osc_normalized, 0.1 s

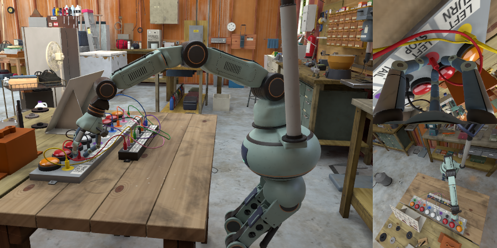R 682 330 51, 38 16 -91, 84 36 41, 30, tips 0 -23 147, 20 11 146, -19 11 146. Base. Camera 200 1369 464, 9 -96 -27, -100 -9 1

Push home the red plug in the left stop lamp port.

[0.000, 0.000, 0.000, 0.000, 0.000, 0.000, 0.66, 0.000, 0.030, 0.000, -0.022, -0.015, -0.001, 0.026, -0.014, 0.000, 0.000, 0.000, 0.000]
